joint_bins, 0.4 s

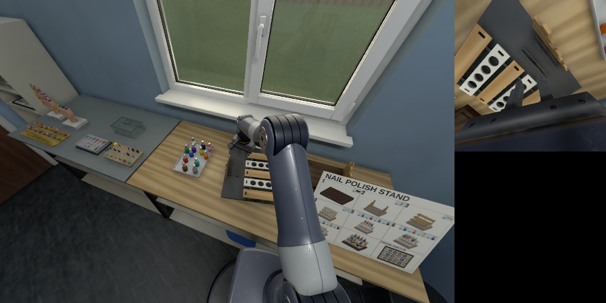R joints -29 62 57 -1 62 -136, 576 285 132, 1 -1 -100, 25 97 -1, 30. Torso joints 547. Base. Camera 16 180 810, 63 21 -75, 32 -95 0

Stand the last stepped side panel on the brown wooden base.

108 144 97 131 144 75 70 128 128 128 128
